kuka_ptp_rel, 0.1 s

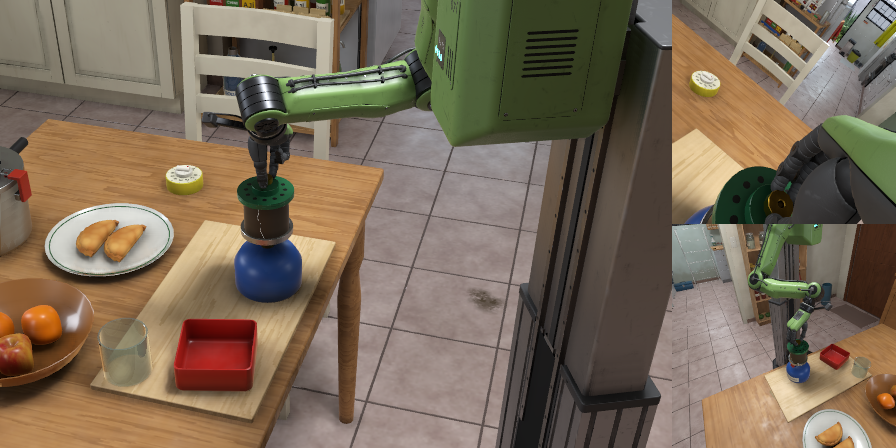R joints -13 36 111 -109 111, 305 -428 246, 1 0 -100, -27 -96 0, 17, tips 16 32 122, 23 65 124, 6 64 123, -10 40 63. Torso joints 939. Base. Camera 412 947 1086, -14 -82 -56, -99 16 1

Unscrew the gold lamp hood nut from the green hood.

PTP_REL {A1 -0.24, A2 0.02, A3 -0.03, A4 0.55, A5 -0.26}
GRIP(1.2)
SET_thumb({thumb_x 0.2, thumb_y 1.0, thumb_z -0.6})
SET_index({index_x -0.3, index_y -2.1, index_z -0.6})
SET_middle({middle_x 0.1, middle_y -1.4, middle_z -0.3})
